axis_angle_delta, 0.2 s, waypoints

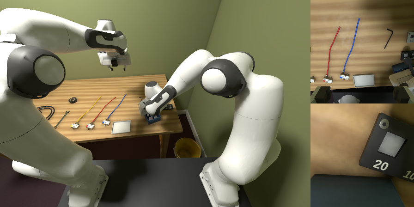R 479 8 822, 0 0 -100, 44 -90 0, 12. L 650 243 1110, 0 0 -100, 0 -100 0, 80. Camera -84 -2 1515, 69 -2 -72, -2 -100 0

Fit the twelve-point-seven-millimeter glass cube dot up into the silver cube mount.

right position: 0.0 0.0 0.4; gripper: 0.0
